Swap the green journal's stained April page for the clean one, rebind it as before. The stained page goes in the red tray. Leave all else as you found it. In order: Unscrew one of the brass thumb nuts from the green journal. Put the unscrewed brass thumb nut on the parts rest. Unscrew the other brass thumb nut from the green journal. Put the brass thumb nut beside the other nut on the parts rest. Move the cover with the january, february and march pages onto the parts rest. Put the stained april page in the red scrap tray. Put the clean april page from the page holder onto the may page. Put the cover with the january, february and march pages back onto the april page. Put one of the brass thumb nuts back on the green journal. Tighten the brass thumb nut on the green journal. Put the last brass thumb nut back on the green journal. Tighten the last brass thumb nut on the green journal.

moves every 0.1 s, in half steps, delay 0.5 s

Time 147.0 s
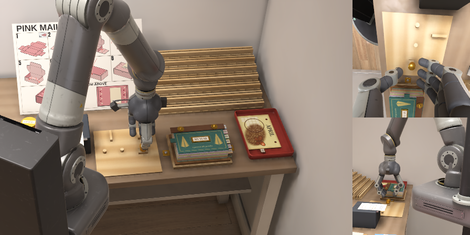C543 R495826575500600500483500599035t500468675i530526678m500526678r470526678e463675529

hold
R500500500t500509500i500491500m500491500r500491500
Rt500502500i500499500m500499500r500498500
Rt500505498i500497499m500497499r500497499
Rt500506500i500494500m500494500r500494500
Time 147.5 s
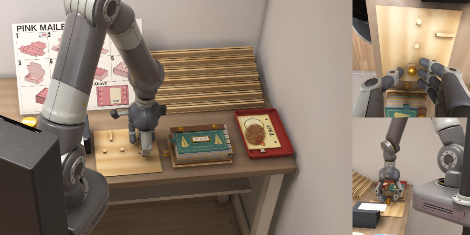C543 R495830575500600500483500599036t500469676i530528678m500528678r470528678e465677532

Rt500505500i500495500m500495500r500495500
Ri500496500m500496500r500495500
Rt500504500i500496500m500496500r500496500
Rt500503499i500499499m500498499r500498499
Rt500505498i500497499m500496499r500498499
Rt500507497i500497499m500495498r500497499
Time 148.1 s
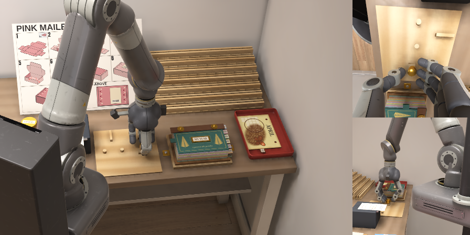C543 R495830575500600500483500599023t500476675i530522678m500522678r470522678e465677532

R500492500r500498499
R500480500500496500500t500507498i500497499m500493498r500497499
R500460500500492500500
R504436501500486500500m500492498
R517436506500476500500m500491497
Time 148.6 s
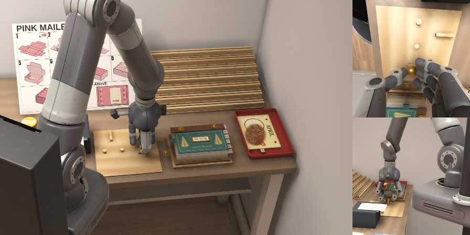C543 R495830575500600500483500599018t500479675i530518677m500521678r470517677e465677532

R540456513500462500500r500499500
R566478524498448500500m500490497e522510511
R589492531498434500500
R601500532500426500500
R607502533500424500500
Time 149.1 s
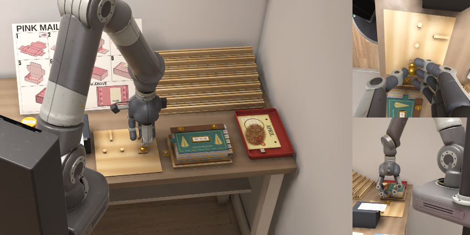C543 R496819575500600500475500597017t500481675i530515676m500522679r470514677e461673523

R605500534500422500500
R603500536502422500500
R601500532502426499500
R598500531500430498500
R580502527500440498500
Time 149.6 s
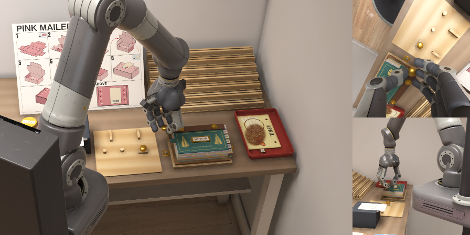C543 R518815582500600500426500567017t500481675i530515676m500521679r470513677e474678528

R557506519502454499500
R533508510502470499500
R511512505500484498500
R500512502
hold
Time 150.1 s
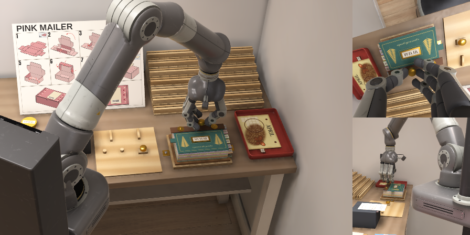C543 R546815591500600499400500503017t500481675i530515676m500521679r470513677e493690532

hold
hold
hold
R502502500
R502506500
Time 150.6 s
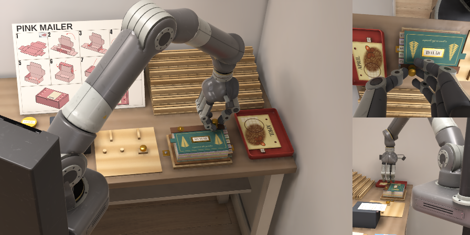C543 R552818593500600500402500483017t500481675i530515676m500521679r470513677e496693533

R502508500
R500508498
R500506498
R500506500500506500500
R498506500500546500500
R499506498500590500500
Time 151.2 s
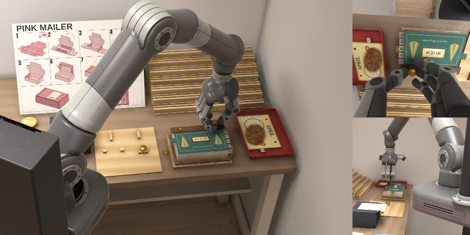C543 R552819593500600500401500483017t500481675i530515676m500521679r470513677e497693533

R499506498500610500500e473500529
R500502500500612500500
R498502500500612500500
R498502500500612500500
R498502500500612500500
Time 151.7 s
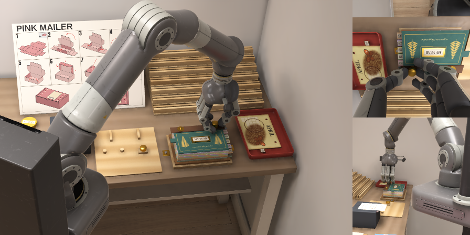C543 R552820593500600500400500507016t500481675i530515676m500521679r470513677e495694536

R498502500500610500500
R498498501500610500500e468506532
R498498501500610500500
R498498501498612500500
R500498502498614500500
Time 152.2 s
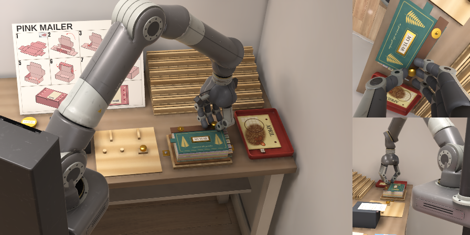C543 R551821592500600500459500591017t500481675i530515676m500521679r470513677e488694543

R500498502500614498500t500507497m500492497
R500500502500618498500
R501502504500630500500e466526541
R495504513500630500500t500517495i500499500
R491508521502626500500m500483496
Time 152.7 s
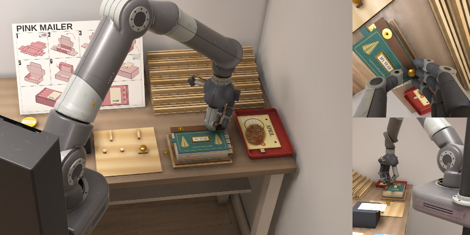C543 R551820593500600500560500580022t500478676i530515676m500524680r470513677e480696551

R501506506500624500500
R503504505502620499500m500492498
R503506505500618498500t500505499e468540542
R503506505500618500500
R503506503500618500500
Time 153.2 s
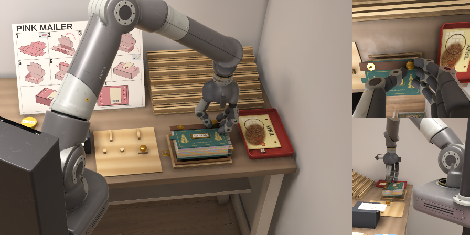C543 R551820593500600499598500482015t500481674i530514676m500520678r470513676e471702561

R504506501500616500500
R504506499500616500500
R504506499500590500500t500503499m500492498e481546528
R502506499500542500500i500501501
Rt500502500m500492498
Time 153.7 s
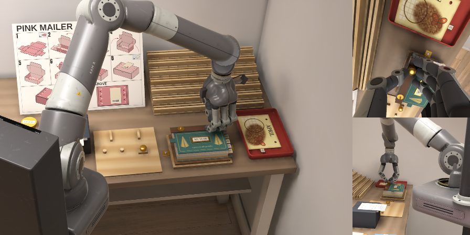C543 R551820593500600500524500403015t500482675i530514676m500521679r470513677e463712571

Rt500501500
Rr500501501
R501506496498496500500t500501500m500496499r500501500
R499506494498490500500t500501500m500499500r500499500
R499506494500484502500t500499500i500501500m500502500r500501500
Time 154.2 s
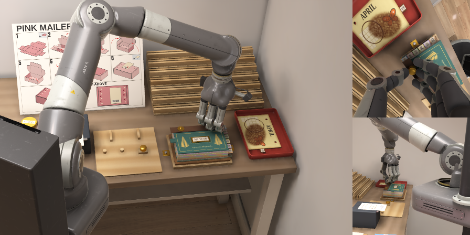C543 R551820594500600500451501413016t500483675i530514677m500522679r470513677e459720577

R499506494500476502500t500497500i500503500m500503500r500503500
R501506496500452500500t500496500i500505500m500505500r500505500
R499504496498416500500t500495500i500507500r500507500
R499502496498394500500t500494500i500506501m500501500r500507501
R500500498500388500500t500494500i500505501m500499499
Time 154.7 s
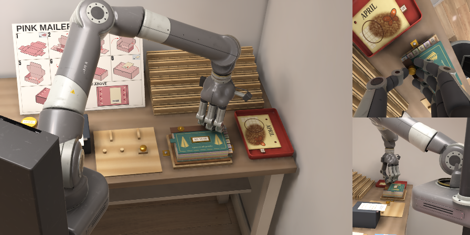C543 R551820593500600500457500410017t500481675i530515677m500522679r470514677e459719576

R500500500500388502500t500497500m500498499r500504501
R500498500500388500500
R500498500500388500500e526468467
R498498500500388500500
R500500500500386500500
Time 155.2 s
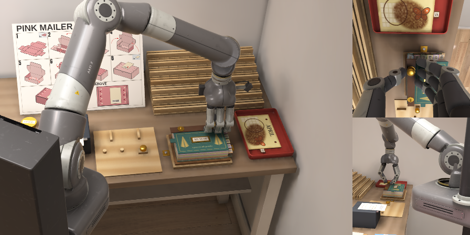C543 R551821593500600500534500406028t500474675i530522678m500526679r470522677e465710569

R502500500500386500500
R500500500500388502500
R500500500500388502500
R500500500500388500500e525486471
R500500500500388500500
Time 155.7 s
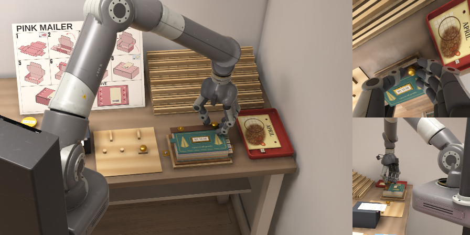C543 R551820593500600500599500487028t500473675i530524678m500525678r470524678e473701559

R500500500500388500500
R500500500500388500500
R500500498500388500500
R500500500500388502500
R500498500500386502500
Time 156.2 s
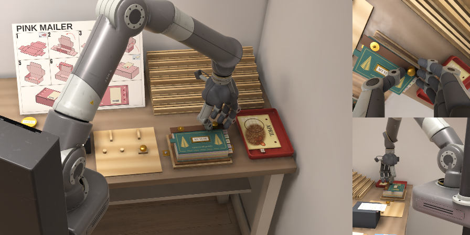C543 R551820593500600500557500582028t500473675i530524678m500524678r470524678e481696550

R500500500500386500500e522496476
R498500500500388500500
R498500500500388500500
R502500499500390500500
R502500499500392500500
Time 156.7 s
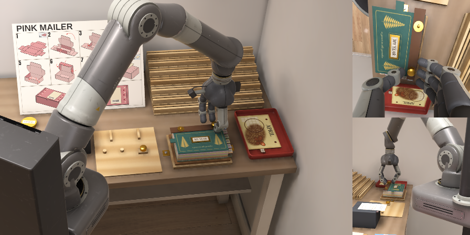C543 R551820593500600500454500589028t500473675i530524678m500524678r470524678e489694542

R500500500500414500500
R498500501500456500500
hold
R500500500
hold
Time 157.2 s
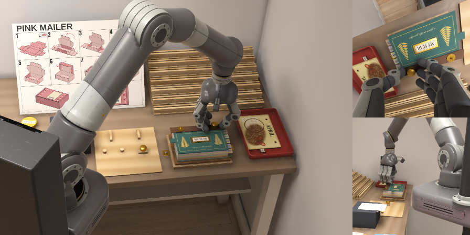C543 R551820593500600500400500502028t500473675i530524678m500524678r470524678e496694535

hold
Rt500502500i500496499m500497500r500497500
Rt500504500i500494499m500495500r500495500
Ri500495500
Rt500504500i500496500m500495500r500495500
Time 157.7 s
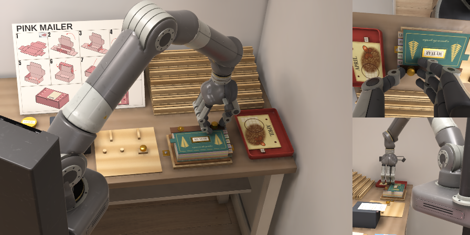C543 R551820593500600500402500482028t500473675i530524678m500524678r470524678e497694533

Rt500504500i500497500m500496500
Rm500500499
Rt500501500i500499500m500499499r500500499
Rt500503499i500499500m500497499r500499500
Rt500506498i500498499m500494499r500497499
Rt500507497i500497499
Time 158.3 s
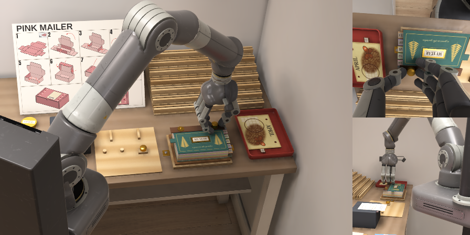C543 R551820593500600500401500483020t500477675i530519678m500520678r470519678e497694533

R500500500500504500500t500507497i500497499m500494498r500497499
R500500500500542500500m500493498
R498500500500586500500t500506498
R498500500500608500500r500499500e473498529
R498500500500612500500
R500500502500612500500i500499500
